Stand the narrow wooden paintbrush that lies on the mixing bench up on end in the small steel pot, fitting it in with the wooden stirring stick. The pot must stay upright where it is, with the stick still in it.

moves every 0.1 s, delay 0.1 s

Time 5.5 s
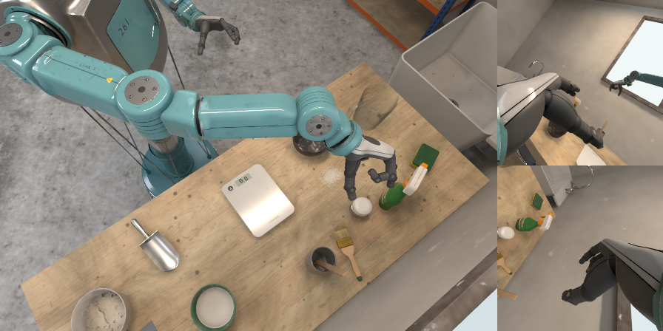C568 R555654300519577439596500529045t515505624i516588625m506544575e452619326 L469697429513501401406532488096t515512623i521394624m504394625e389688520

R500524500e500523497 L500524500e503520501
R500526499e499524496 L500525500e503521501
R500526499e500524496 L500524500e502521501
R500523500e500523497 L500522500e502521501
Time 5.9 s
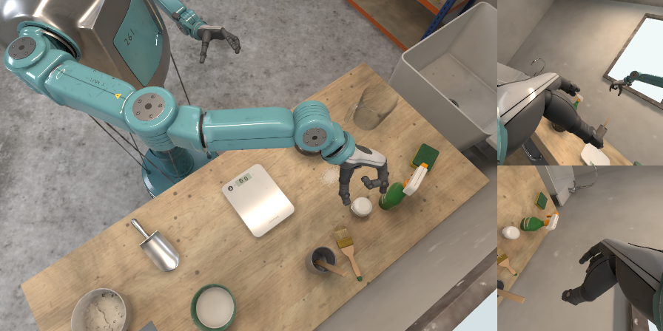C568 R555665299519577439596500529045t515505624i516588625m506544575e452629325 L469707429513501401406532488096t515512623i521394624m504394625e390697520

R500521500e500522497 L500522500e502521501
R500521500e500522496 L500521500e502521501
R500522500e500522496 L500521500e501521501
R500522500e500523496 L500521500e501521501
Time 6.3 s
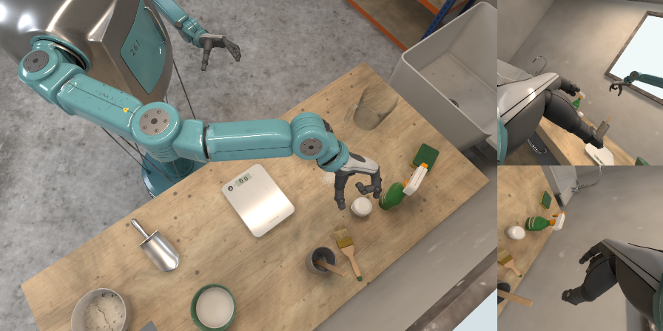C568 R555674300519577439596500529045t515505624i516588625m506544575e452639323 L469716429513501401406532488096t515512623i521394624m504394625e391706521

R500522500e500523496 L500522500e502521501
R500523500e500523496 L500523500e502521501
R500521500e500523496 L501522500e502521501
R500522500e500523496 L500522500e501521501
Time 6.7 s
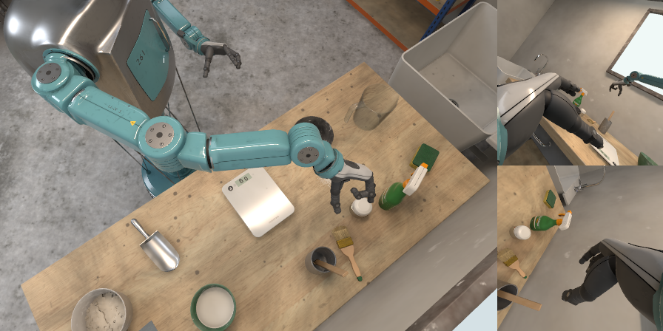C568 R555683300519577439596500529045t515505624i516588625m506544575e452649321 L469726430513501401406532488096t515512623i521394624m504394625e392715521

R500522500e501523495 L500521500e501520501
R500521500e501522496 L500520500e501520501
R500522500e501523495 L500521500e502520501
R500522500e501523495 L500522500e502520501
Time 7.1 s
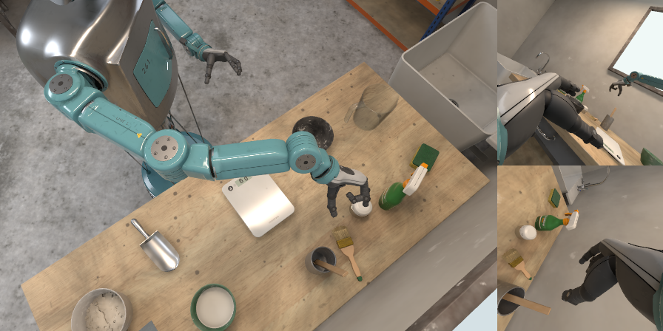C568 R555693300519577439596500529045t515505624i516588625m506544575e452658319 L469735430513501401406532488096t515512623i521394624m504394625e392723522

R500522500e501523495 L500522500e501520501
R500520500e501522495 L500521500e501520501
R500522500e501523495 L500522500e502520501
R500522500e501523495 L500522500e502519501
